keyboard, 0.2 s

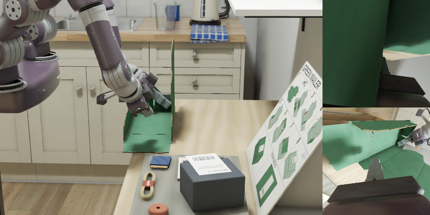R -43 485 1504, 33 67 66, -28 -60 75, 0. L 16 546 1786, 77 63 -10, 12 0 99, 7. Base. Camera 1380, 0 30 95, 100 1 0

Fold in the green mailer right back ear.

R> d11 f11 s28 i7 e12 j4
